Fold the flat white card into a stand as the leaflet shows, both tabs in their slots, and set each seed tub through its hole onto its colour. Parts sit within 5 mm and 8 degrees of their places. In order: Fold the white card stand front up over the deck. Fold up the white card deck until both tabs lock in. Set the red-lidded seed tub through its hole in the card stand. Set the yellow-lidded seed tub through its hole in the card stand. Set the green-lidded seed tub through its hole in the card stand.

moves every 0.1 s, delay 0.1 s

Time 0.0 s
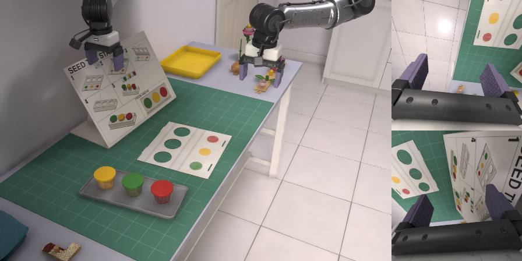C534 R430630529500600500411500545094e437576610 L550627498500600500411500546094e620581540

hold
B504500506
B514500520
B528500537
B539499552
B545497560
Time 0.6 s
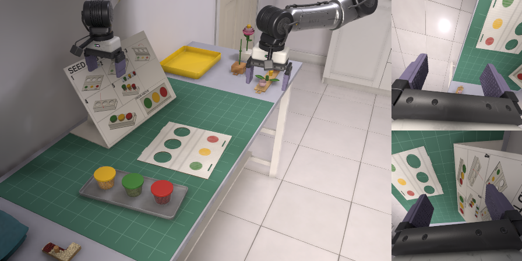C534 R434630514500600500407500538094e435576599 L556627492500600500408500539094e622581539

B545495561
B539494554
B529495541
B516497523
hold
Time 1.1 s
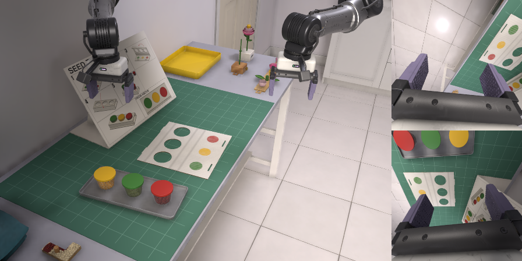C534 R445629476500600500402500520094e431576558 L569627478500600500402500520094e626581537

hold
hold
hold
hold
hold
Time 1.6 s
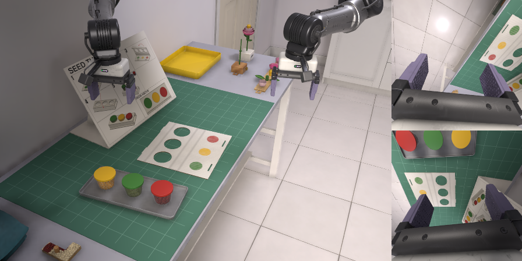C534 R445630476500600500402500519094e431576556 L569627478500600500402500520094e626581537

hold
hold
R500505500e500505500 L500505500e500505500
R500514500e500514500 L500514500e500514500
R500521501e500521500 L500521501e500521500
R500523501e500522500 L500523501e500522500
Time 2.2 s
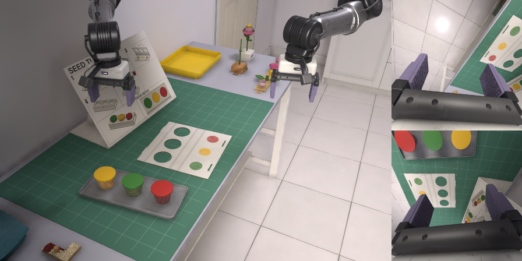C534 R445633476500600500402500519094e431579556 L569630478500600500402500520094e626583537

R500520500e500521500 L500520500e500521500
R500513499e500515500 L500513499e500515500
Re500507500 L500505500e500507500
hold
R500501500
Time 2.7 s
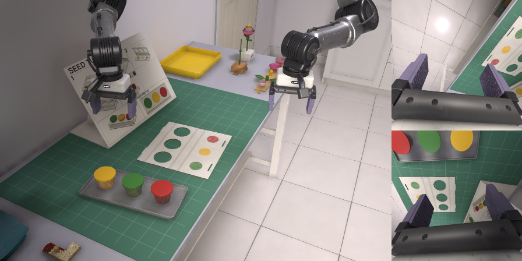C534 R445641476500600500402500519094e431588556 L569638478500600500402500520094e626592537

L500501500
hold
hold
R503504503
R508512510500501500500
